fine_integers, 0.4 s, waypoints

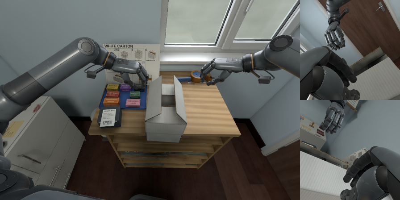R 590 -161 321, 9 36 -93, 28 89 36, 13, tips 17 32 124, 25 61 124, 6 61 125, -14 62 121. L 518 122 315, 5 -33 -94, -18 92 -34, 14, tips 17 -32 123, 25 -61 124, 6 -63 124, -14 -62 121. Base. Camera 128 13 671, 66 11 -74, 16 -99 0
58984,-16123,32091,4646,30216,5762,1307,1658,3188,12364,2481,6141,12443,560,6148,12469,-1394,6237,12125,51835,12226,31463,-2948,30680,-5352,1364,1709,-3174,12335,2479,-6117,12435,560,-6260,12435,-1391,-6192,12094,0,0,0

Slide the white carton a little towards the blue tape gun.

58459,-15980,30791,2399,30478,6779,1323,1645,3149,12375,2474,6160,12441,560,6115,12512,-1349,6234,12127,53032,13653,30129,-2298,30536,-6496,738,1705,-3167,12381,2470,-6118,12517,560,-6146,12516,-1432,-6145,12096,0,0,0
